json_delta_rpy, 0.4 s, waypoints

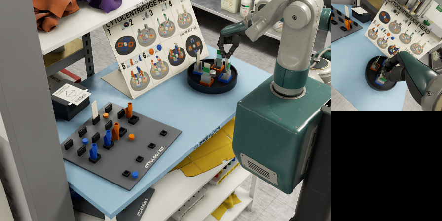R 497 -400 148, -1 18 -98, 96 28 4, 0, tips 15 41 125, 24 54 126, 7 53 125, -10 42 58, -22 42 52. Base. Camera -343 834 1113, 52 -56 -64, -74 -68 0

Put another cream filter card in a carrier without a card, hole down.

{"arm": {"position": {"x": 1.5, "y": -7.9, "z": -6.6}, "rotation": {"roll": 4.6, "pitch": 1.3, "yaw": -0.2}, "thumb": {"thumb_x": 0.1, "thumb_y": 7.7, "thumb_z": -2.5}, "index": {"index_x": -0.9, "index_y": -3.8, "index_z": -1.3}, "middle": {"middle_x": -0.4, "middle_y": -3.6, "middle_z": -1.6}, "ring": {"ring_x": -0.3, "ring_y": 0.3, "ring_z": -0.3}, "little": {"little_x": 1.2, "little_y": -1.1, "little_z": 0.6}}, "base": {"forward": 0.0, "left": -0.1, "turn_left": 0.0}}
